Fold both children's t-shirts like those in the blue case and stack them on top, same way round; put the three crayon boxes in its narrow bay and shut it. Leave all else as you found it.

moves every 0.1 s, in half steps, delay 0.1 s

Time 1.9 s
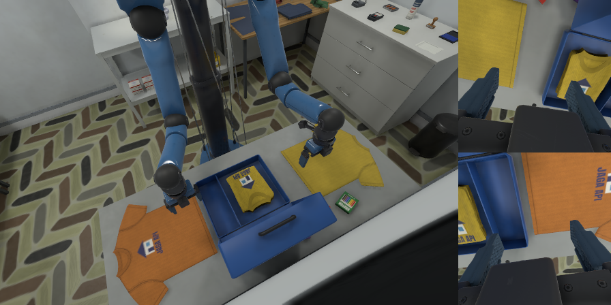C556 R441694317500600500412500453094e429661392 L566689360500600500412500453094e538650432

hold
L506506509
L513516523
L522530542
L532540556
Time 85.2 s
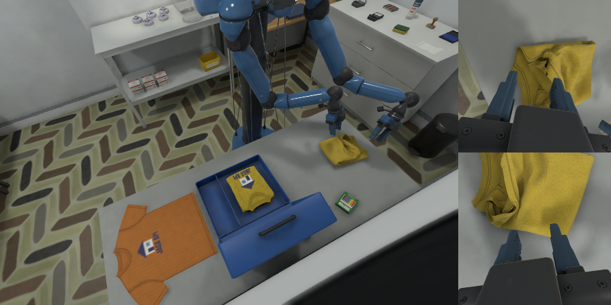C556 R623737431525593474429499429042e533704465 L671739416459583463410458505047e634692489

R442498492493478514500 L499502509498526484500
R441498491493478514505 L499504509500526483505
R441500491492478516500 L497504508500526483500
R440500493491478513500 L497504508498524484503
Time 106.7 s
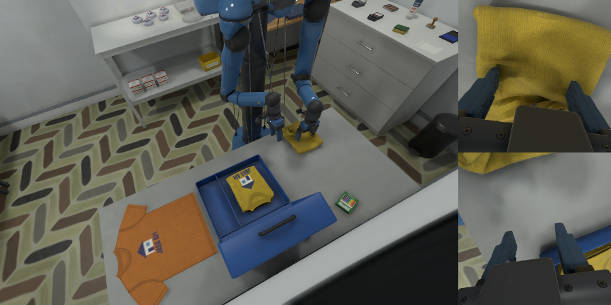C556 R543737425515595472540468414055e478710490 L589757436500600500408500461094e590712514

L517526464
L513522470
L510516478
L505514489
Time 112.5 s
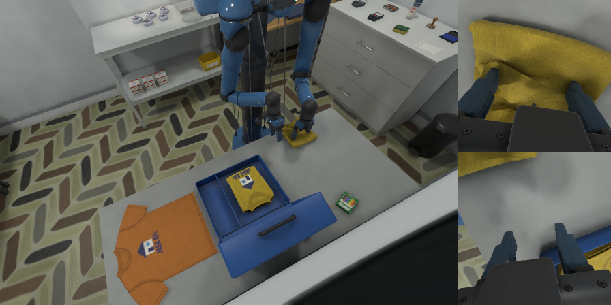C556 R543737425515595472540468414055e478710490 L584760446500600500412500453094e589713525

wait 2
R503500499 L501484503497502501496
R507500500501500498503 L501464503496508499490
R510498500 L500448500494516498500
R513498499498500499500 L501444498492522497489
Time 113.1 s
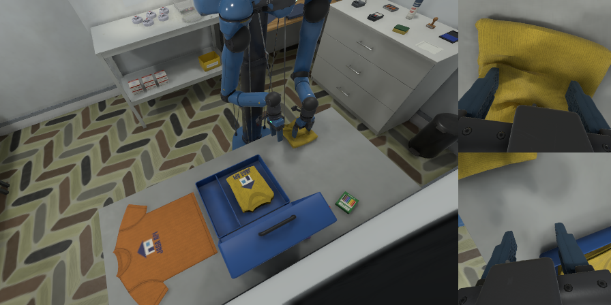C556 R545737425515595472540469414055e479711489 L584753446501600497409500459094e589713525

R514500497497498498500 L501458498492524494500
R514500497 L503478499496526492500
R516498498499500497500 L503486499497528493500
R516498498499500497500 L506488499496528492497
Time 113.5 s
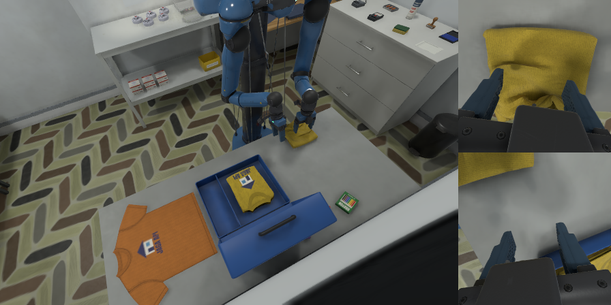C556 R547737424517594471540467415058e479711488 L585747446504600493403502475083e589713526

R513500499 L506488499496528492500
R513500499499500497500 L506488499496528492500
R514500500 L508490498496528492500
R514500500499498497503 L509492497497528493497
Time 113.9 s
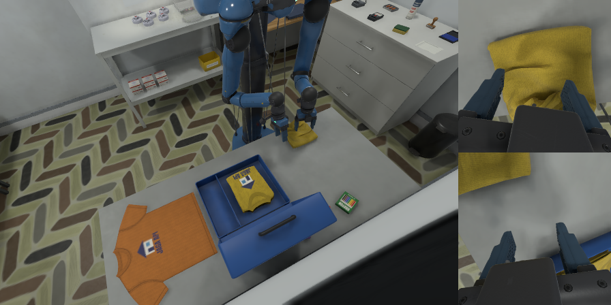C556 R551737424519594471540466415058e481711486 L586745445508599488400507497080e590713527

R514500497497498498500 L509490497497528493500
R514498497 L509490497496528492500
R514498497499500497500 L511492498495528494500
R514498497499500497500 L512494496495528494500
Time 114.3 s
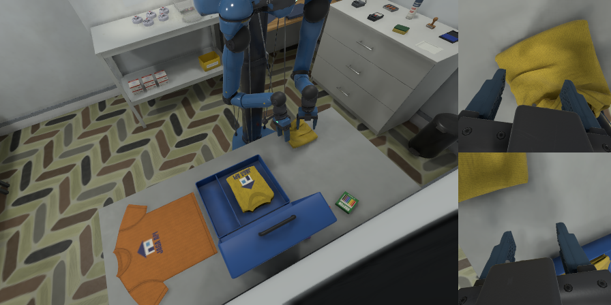C556 R554737424520593470540464416060e482712485 L588743445510598483403513518077e590713529

R513500499499500497500 L512494496496528492500
R514500500499498497500 L514494497496528492496
R516500498 L514494497496528492500
R514498497498500499500 L515494496497528493495
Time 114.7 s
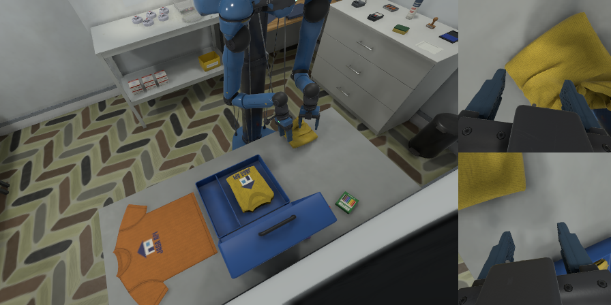C556 R557737423522593470540463416061e483712484 L591741444511597478410519538077e590713531

R514498497497500498503 L515494496497528493500
R513500499 L517496497496528492500
R513500499499500497500 L517498497496528492500
R513498499499500497500 L518496495496528492497
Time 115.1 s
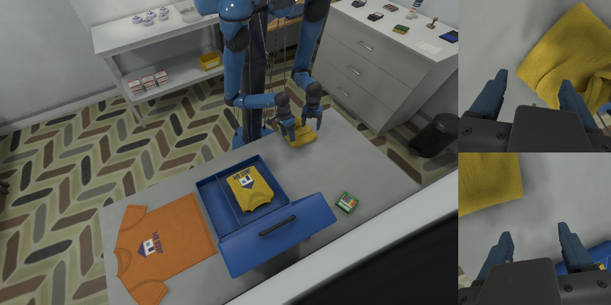C556 R560737423523592468539461417064e484712483 L595740443511596473421525556072e590713533

R516498498499498497500 L519496496496528492500
R516500498499498497500 L519498496495528494500
R514500497 L519498496495528494500
R514498497497500498500 L522498496496528492500
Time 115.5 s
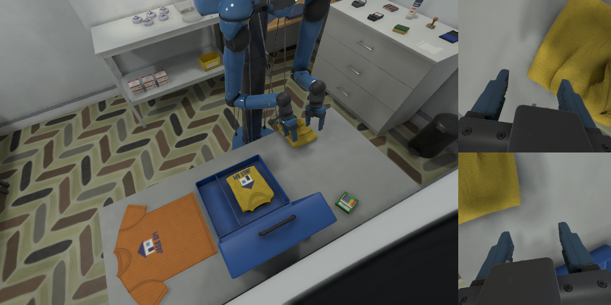C556 R563736423525591468539460417064e485713481 L599740442509594467437531571069e589713536

R514498500 L523498494496528492500
R513500499499500497500 L522498496497526493497
R511500498 L517498497497522493500
L512500496498516496500
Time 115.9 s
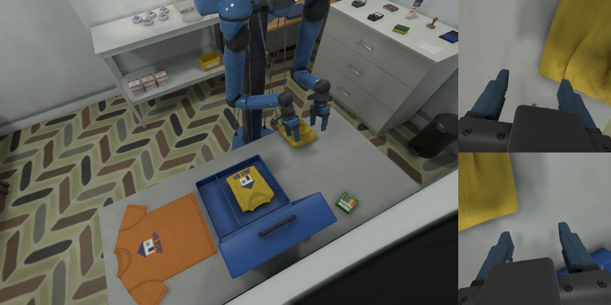C556 R566736422527590467538458418064e487713480 L604739441507593463455536581069e588713537

R503500499498498499500 L507500500498508499500
hold
R500498500500500500500
L500500500
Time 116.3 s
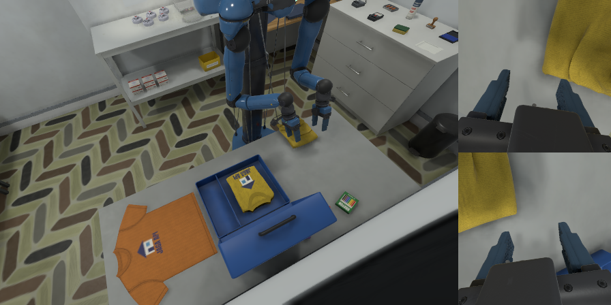C556 R567736422528590467539458418064e487713480 L605739441506592462460537583066e588713537

hold
hold
hold
B497500500
B487501500
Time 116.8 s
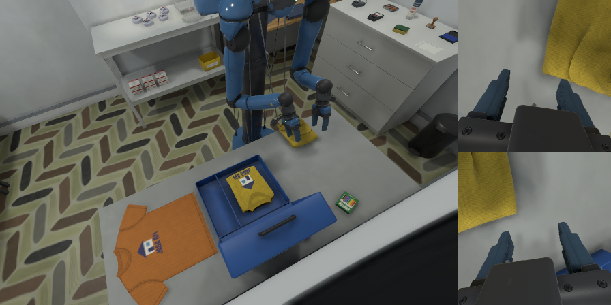C556 R567736422527590467539458418064e487713480 L605740441506592462459537583066e588713537

B473503500
B460505500
R497494512 B450506500
B444507501
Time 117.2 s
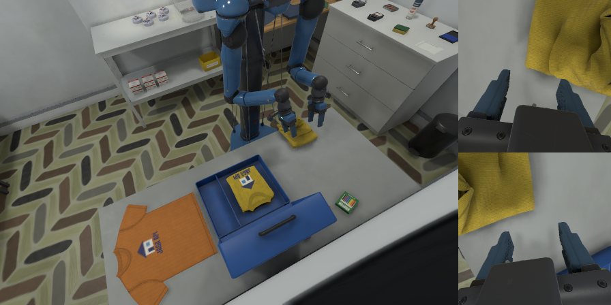C556 R562737434527590467539459418064e483713490 L601740452506592462459537584066e584713547

B441507501
B442507500
B446506500
B454505500
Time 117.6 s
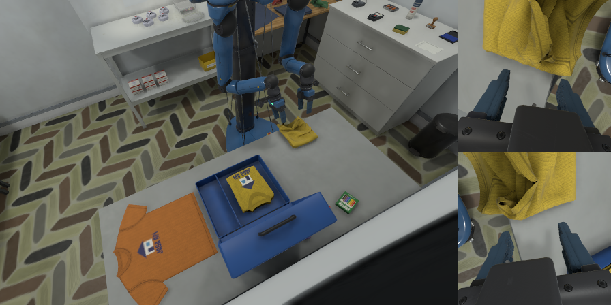C556 R551736462528590467539458418064e471713519 L589739481506592461459538583066e572713577

B464504500
B476503500
B489501501
hold
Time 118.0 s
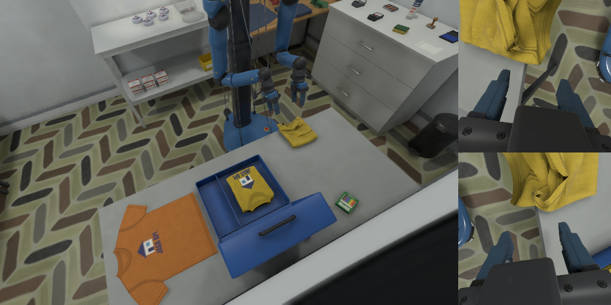C556 R546736473528590466539457418064e467713529 L584739492506592461459538583066e567713587

hold
R501502496
hold
hold
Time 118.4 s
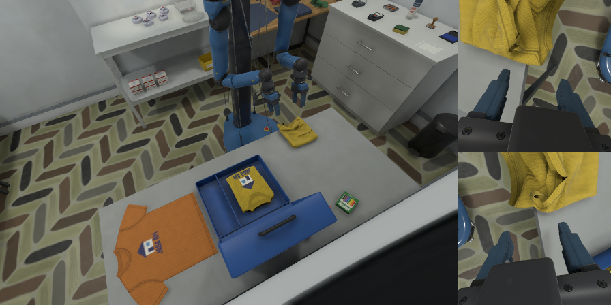C556 R547736471528590467539458418064e467713529 L585740490506592462459537583066e567713587

hold
hold
hold
hold
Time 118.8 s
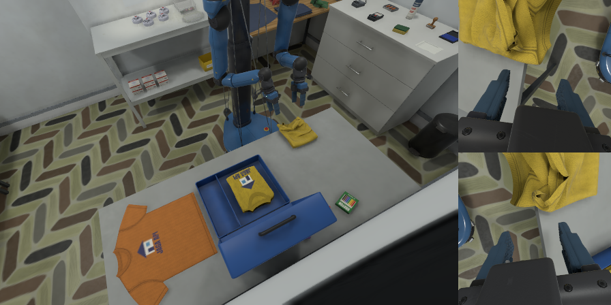C556 R546736472528590467539458418064e467713530 L585739491506592462459537583066e567713587

R501502498497500498500 L499504494494500498497
R501504498492498494496 L498508489489502495494
R501508498490496490500 L494514484481502492500
R502510497486496488492 L492516476475502490490
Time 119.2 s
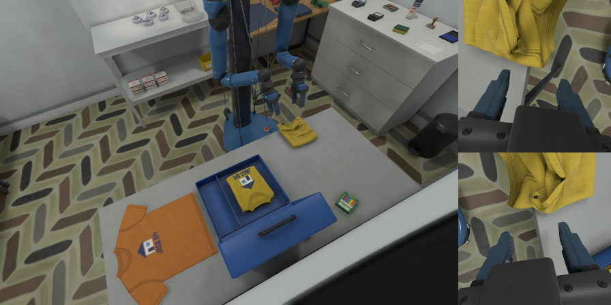C556 R547737472531588464539454420064e465713530 L585741489508590456461543581063e567713589

R501510496485496487500 L492518476473504489500
R502510494485496487488 L494518474473504489496
R503512495485496487500 L494518474473502489500
R503512495483496486496 L492518476473502489496
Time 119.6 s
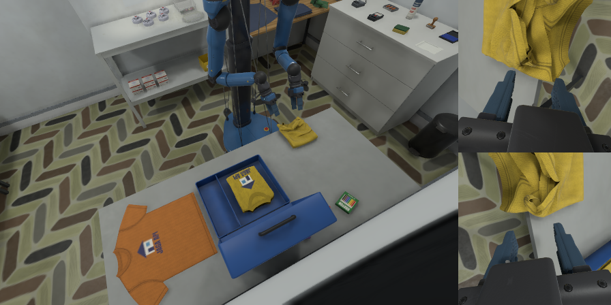C556 R547740470540580456536442427052e457711535 L583745483514578440467561572052e567711597

R502510497483496486500 L491516477473504489500
R502510497485496487496 L491516477473504489496
R502510494485496487500 L492516476473504489500
R502510497483496489496 L492518476473504489496
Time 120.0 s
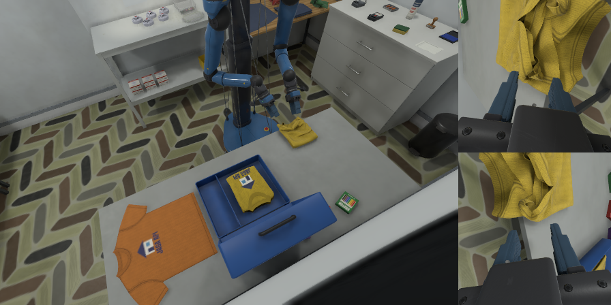C556 R548742469549570448531430436044e450709538 L582749478518563425474577559044e568710602

R502508497483496489500 L494516477475502490500
R502510497485496487500 L493514478475502490500
R501508496488498489500 L493512481478502493500
R499506497491498492500 L493508488485502494500
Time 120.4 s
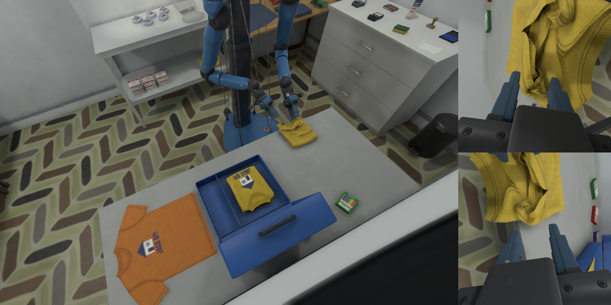C556 R548744468557557441525420446040e445707541 L580753472521545413482589542040e570710602

R501502498 L496504495492502497500
L498502499498502499497
L501500498500500500497
L503498499500500500497
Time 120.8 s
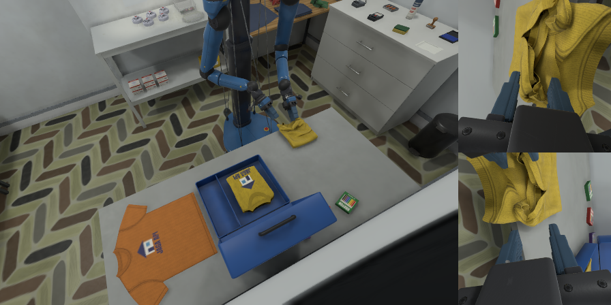C556 R549745468559555440524418448040e444706541 L579754472521542412484591539040e570710601

L502500501500500500497
hold
hold
hold
L498500496
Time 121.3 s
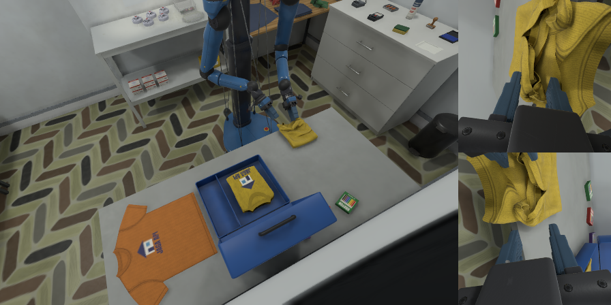C556 R549745468558555440524418448040e444706541 L580754472521542412484591539037e570710601

L495502489
L494506484
L493506478
L495504475
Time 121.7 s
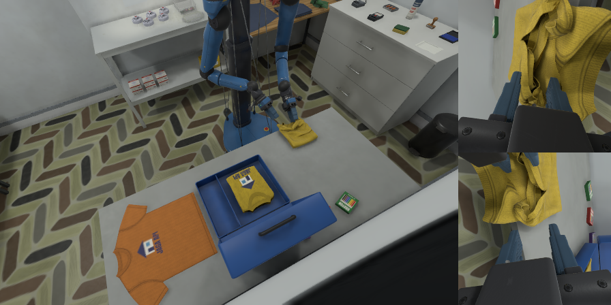C556 R549745468558555440524418448040e444706541 L579754469521542412484591539037e570711599

L500502476
L501500477
L501500477
L505498475
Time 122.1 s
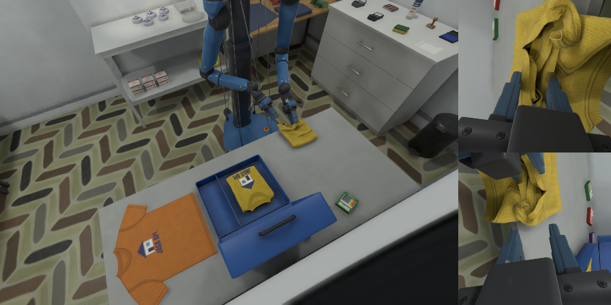C556 R549745468558555440524418448040e444706541 L579755464521542412484591539037e570712594

L509498477
L507500483
L503500488
L503500492
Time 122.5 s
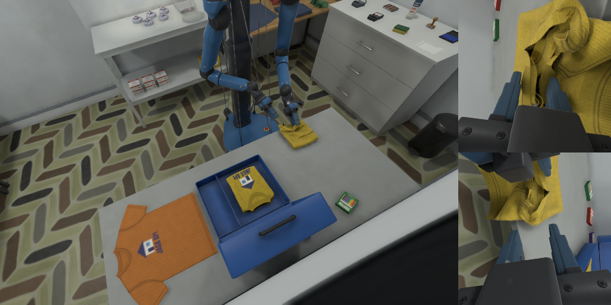C556 R549745468558555441524418448040e444706541 L580755459521542412484591539037e569713589

hold
hold
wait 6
L500498500500500500493
L501496498500500500485
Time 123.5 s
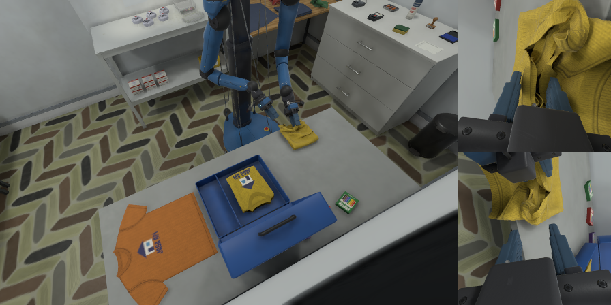C556 R549745468558555440524418448040e444706541 L580755459521542412484591539037e569713588

L499496497
L501498496500500500479
L502498494
L502500494500500500493
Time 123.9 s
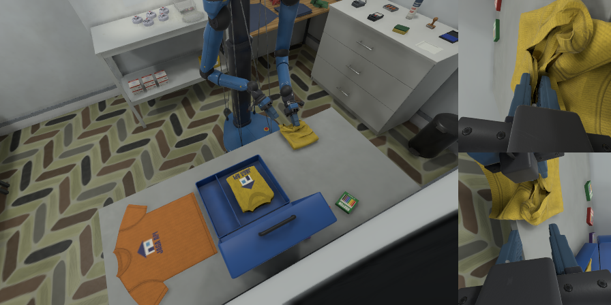C556 R549745468558555440524418448040e444706541 L580754458521542412484591539014e569713588

L501500496500500500493
L501500496
hold
hold
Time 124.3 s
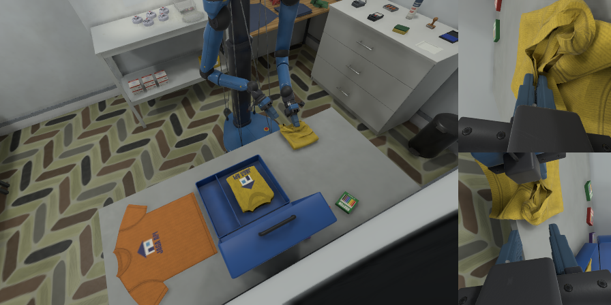C556 R549745468558555440524418448040e444706541 L581755457521542412484591539006e569713587

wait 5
L499496504
L499494509
L497496515
L495496518
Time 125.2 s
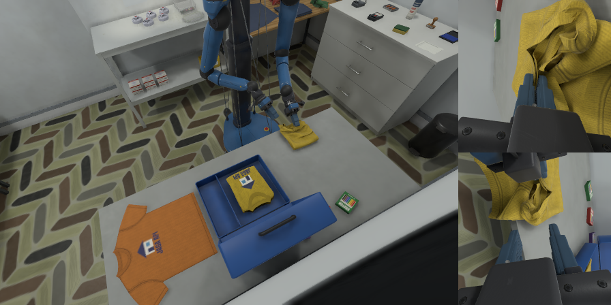C556 R549745468558555441524418448040e444706541 L580754458521542412484591539006e569713588

L494496520
L495496518
L496498517
L499500512
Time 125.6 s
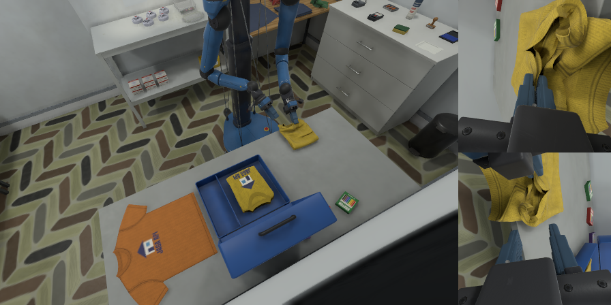C556 R549745468558555440524418448040e444706541 L579753462521542412484591539006e569712592

L500500507
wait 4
L500500500
hold
L498500503
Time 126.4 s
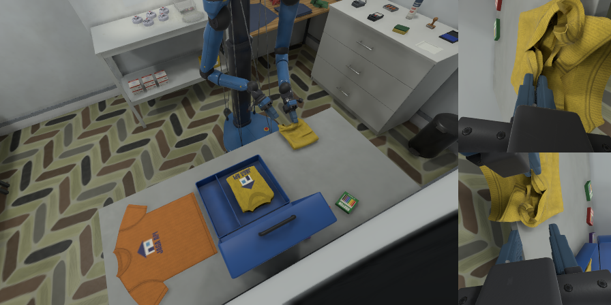C556 R549745468558555440524418448040e444706541 L579753463521542412484591539006e569712594

L496500509
L494500515
L495498518
L492498519500498500500
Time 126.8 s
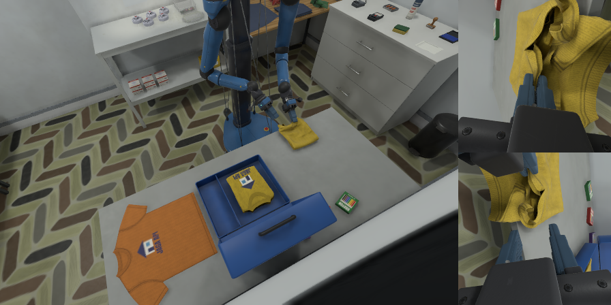C556 R549745468558555441524418448040e444706541 L578753466521542412484591539006e570711595

L492500519
L493500517
L495498518
L494500520
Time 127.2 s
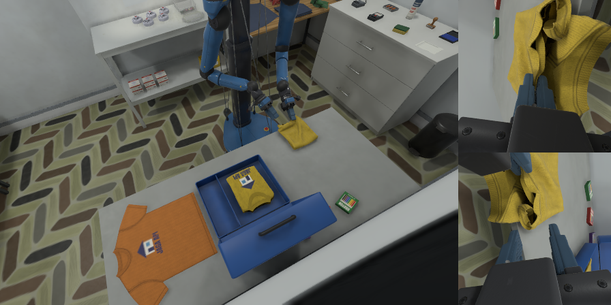C556 R549745468558555441524418448040e444706541 L577753470522542412484591539006e571711599

L492500519
L494498515
L496500509
L498500503
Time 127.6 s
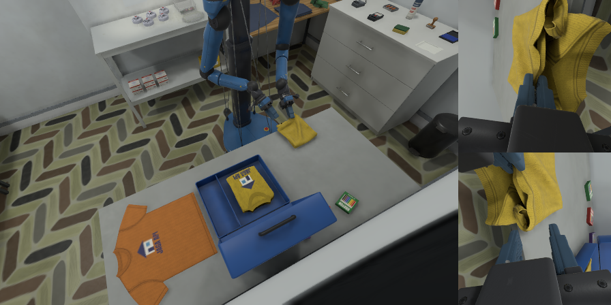C556 R549745468558555440524418448040e444706541 L575753474522542412484591539006e572710602

hold
hold
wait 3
L503498502502502501500
L507496504502506501500
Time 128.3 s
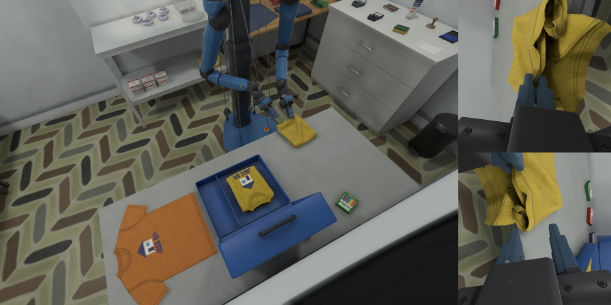C556 R549745468558555440524418448040e444706541 L575753474522542412484591539006e572710603

L508494506500508500500
L510490507500510500500
L513492506500512500500
L513496506500510500500
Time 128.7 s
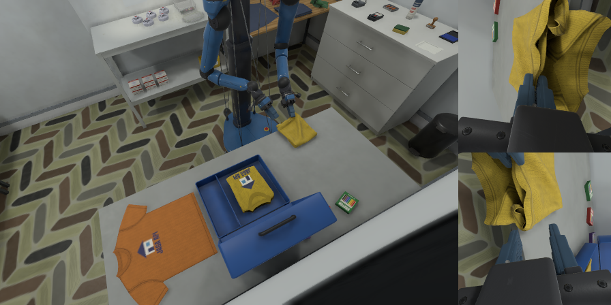C556 R549745468558555440524418448040e444706541 L577751475515543411486590541006e569709606

L511502505500510500500
L511506505498510499500
L511506505498506499500
L508504503500504500500
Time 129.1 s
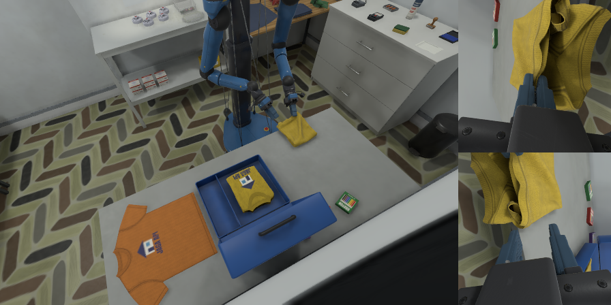C556 R549745468558555441524418448040e444706541 L580752476509542410489591541006e565708607

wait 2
L500500500
hold
R500500500500500500517
R498504506496500499500
